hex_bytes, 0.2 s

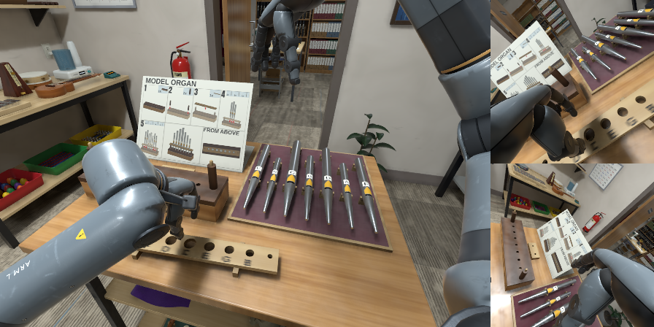R 55 93 459, 1 100 0, -42 0 91, 96, tips 17 -13 122, 29 106 123, 6 107 125, -18 107 121. L -125 372 352, 1 100 -1, -17 0 -99, 24, tips 17 -18 123, 26 -74 125, 6 -44 74, -13 -40 66. Base. Head -25 33. Camera 472, 0 54 84, 100 0 0

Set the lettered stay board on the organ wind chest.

8008008008008008000008008008008008008008008008008008008007F48008698097F180CBE4800800800800800800800800800800800800800800800800800
